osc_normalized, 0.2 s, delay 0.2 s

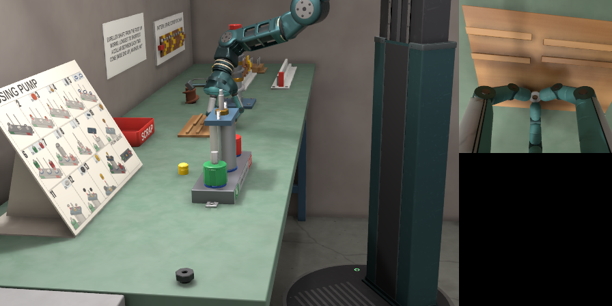R 383 -221 14, 0 0 -100, -79 -61 0, 16, tips 0 -17 136, 14 8 137, -14 8 137. Base. Camera 964 1491 477, -32 -90 -29, -94 34 -3

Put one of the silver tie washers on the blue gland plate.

[-0.001, 0.000, 0.060, 0.000, 0.000, 0.000, 0.99, 0.000, 0.000, 0.000, 0.000, 0.000, 0.000, 0.000, 0.000, 0.000, 0.000, 0.000, 0.000]
